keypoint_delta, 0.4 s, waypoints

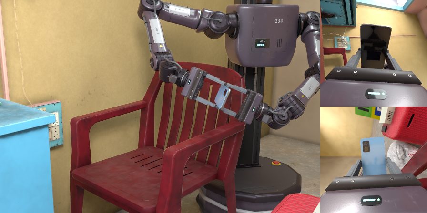R 204 282 1325, 82 30 -48, -36 93 -4, 74. L 229 292 1326, -93 -37 4, 37 -93 4, 75. Camera 1056, 0 24 97, 100 0 0

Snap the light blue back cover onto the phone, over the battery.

R499499502499505504506491504 L499496504494511502503494502
